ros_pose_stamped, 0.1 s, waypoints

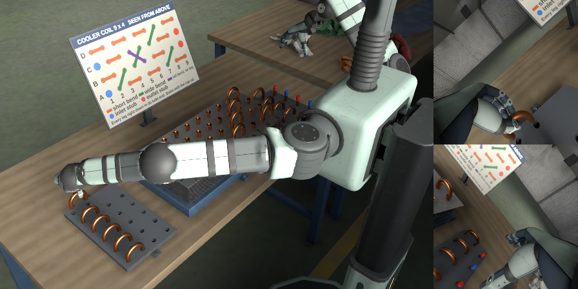R 466 -377 1117, 0 0 -100, 100 1 0, 81, tips 13 -10 103, 18 89 104, 3 90 105, -11 90 102. L 638 467 936, 13 -18 -97, -99 1 -14, 7, tips 11 -15 106, 18 -34 96, 4 -35 93, -8 -27 57. Base. Camera -271 883 1838, 51 -59 -63, -75 -66 0
right_pose: {position: {x: 0.4663, y: -0.3767, z: 1.1166}, orientation: {x: -0.704, y: -0.710, z: -0.002, w: 0.001}}
right_gripper: {position: 0.0806}
right_thumb: {thumb_x: 0.0125, thumb_y: -0.0104, thumb_z: 0.1033}
right_index: {index_x: 0.0178, index_y: 0.0890, index_z: 0.1043}
right_middle: {middle_x: 0.0033, middle_y: 0.0896, middle_z: 0.1053}
right_ring: {ring_x: -0.0105, ring_y: 0.0899, ring_z: 0.1022}
left_pose: {position: {x: 0.6380, y: 0.4667, z: 0.9360}, orientation: {x: 0.695, y: -0.710, z: 0.112, w: 0.017}}
left_gripper: {position: 0.0069}
left_thumb: {thumb_x: 0.0107, thumb_y: -0.0152, thumb_z: 0.1058}
left_index: {index_x: 0.0179, index_y: -0.0343, index_z: 0.0965}
left_middle: {middle_x: 0.0042, middle_y: -0.0350, middle_z: 0.0933}
left_ring: {ring_x: -0.0077, ring_y: -0.0273, ring_z: 0.0567}
base: {forward: 0.0000, left: 0.0000, turn_left: 0.000}

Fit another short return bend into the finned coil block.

right_pose: {position: {x: 0.4655, y: -0.3780, z: 1.1165}, orientation: {x: -0.707, y: -0.707, z: 0.000, w: 0.001}}
left_pose: {position: {x: 0.6276, y: 0.4178, z: 1.0060}, orientation: {x: 0.696, y: -0.710, z: 0.110, w: 0.021}}
left_gripper: {position: 0.0000}
left_thumb: {thumb_x: 0.0111, thumb_y: -0.0215, thumb_z: 0.1048}
left_index: {index_x: 0.0171, index_y: -0.0337, index_z: 0.0963}
left_middle: {middle_x: 0.0042, middle_y: -0.0323, middle_z: 0.0912}
left_ring: {ring_x: -0.0077, ring_y: -0.0274, ring_z: 0.0567}
base: {forward: 0.0004, left: -0.0002, turn_left: -0.001}
